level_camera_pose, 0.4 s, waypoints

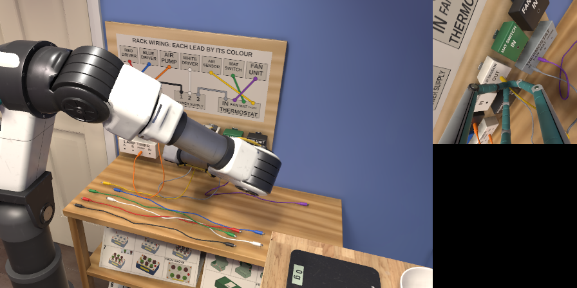R -15 674 1179, 25 58 77, -18 81 -55, 0, tips 0 3 198, 5 7 201, -4 7 201. Base. Camera 1629, 2 50 87, 100 -4 0
R496668545525558577482581445000t500500500i500500500m500500500 B500500500

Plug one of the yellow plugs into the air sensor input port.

R497668547525557578482582446061t500527487i461473475m540473475
